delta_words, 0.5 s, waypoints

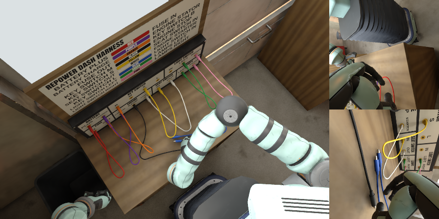R 118 1050 179, 58 80 16, -25 -2 97, 10, tips 14 23 90, 14 56 91, 5 36 63. L -237 931 3, -38 80 47, -91 -42 -2, 10, tips 14 -23 90, 14 -56 91, 5 -36 63. Base. Camera 1075, 0 95 31, 100 0 0

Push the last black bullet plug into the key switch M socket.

R down 25 away 1 cw 3t500500500i500499500m500500499 L right 0t500500500i499500500m500500500 B500500500
